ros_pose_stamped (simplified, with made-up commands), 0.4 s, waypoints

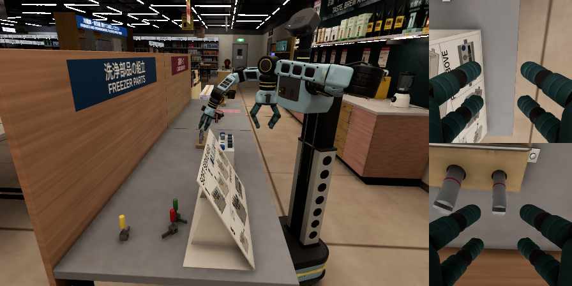R 499 -299 954, 40 -8 -91, 20 98 0, 34, tips 19 -25 131, 19 25 131, -19 25 131, -19 -25 131. L 379 281 1122, 0 0 -100, -95 31 0, 35, tips 19 26 131, 19 -25 131, -19 -25 131, -19 25 131. Base. Camera 807 1121 1375, -25 -91 -34, -97 26 2
right_pose: {position: {x: 0.4988, y: -0.2986, z: 0.9540}, orientation: {x: 0.099, y: 0.973, z: -0.019, w: 0.206}}
right_gripper: {position: 0.0341}
right_thumb: {thumb_x: 0.0187, thumb_y: -0.0251, thumb_z: 0.1307}
right_index: {index_x: 0.0186, index_y: 0.0251, index_z: 0.1308}
right_middle: {middle_x: -0.0186, middle_y: 0.0249, middle_z: 0.1311}
right_ring: {ring_x: -0.0186, ring_y: -0.0251, ring_z: 0.1313}
left_pose: {position: {x: 0.3788, y: 0.2810, z: 1.1219}, orientation: {x: -0.586, y: 0.810, z: -0.001, w: 0.000}}
left_gripper: {position: 0.0346}
left_thumb: {thumb_x: 0.0188, thumb_y: 0.0256, thumb_z: 0.1307}
left_index: {index_x: 0.0186, index_y: -0.0252, index_z: 0.1308}
left_middle: {middle_x: -0.0186, middle_y: -0.0249, middle_z: 0.1306}
left_ring: {ring_x: -0.0186, ring_y: 0.0251, ring_z: 0.1306}
base: {forward: 0.0000, left: 0.0000, turn_left: 0.000}

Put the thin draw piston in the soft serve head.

right_pose: {position: {x: 0.5009, y: -0.3004, z: 0.9485}, orientation: {x: 0.112, y: 0.972, z: -0.025, w: 0.206}}
right_index: {index_x: 0.0186, index_y: 0.0252, index_z: 0.1307}
right_middle: {middle_x: -0.0186, middle_y: 0.0250, middle_z: 0.1310}
right_ring: {ring_x: -0.0186, ring_y: -0.0252, ring_z: 0.1312}
left_pose: {position: {x: 0.3790, y: 0.2814, z: 1.1215}, orientation: {x: -0.586, y: 0.810, z: -0.001, w: 0.000}}
left_gripper: {position: 0.0344}
left_thumb: {thumb_x: 0.0188, thumb_y: 0.0255, thumb_z: 0.1307}
left_index: {index_x: 0.0186, index_y: -0.0250, index_z: 0.1308}
left_middle: {middle_x: -0.0186, middle_y: -0.0251, middle_z: 0.1306}
left_ring: {ring_x: -0.0186, ring_y: 0.0252, ring_z: 0.1305}
base: {forward: -0.0001, left: 0.0001, turn_left: 0.000}
